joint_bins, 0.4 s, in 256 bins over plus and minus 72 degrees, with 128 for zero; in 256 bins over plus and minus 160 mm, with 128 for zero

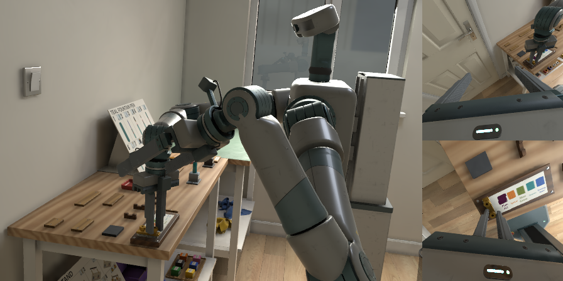R joints 80 -13 -90 85 -100 91 130, 465 227 823, 0 0 -100, -54 -84 1, 23. L joints -22 57 74 133 -83 91 -11, 391 522 1087, 76 -26 -59, -43 -89 -15, 128. Torso joints 644. Base. Camera 113 1365 1349, 18 -96 -22, -98 -19 7

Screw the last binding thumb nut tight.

131 128 125 129 131 125 47 45 128 128 128 128 128 128 128 255 127 128 128 128
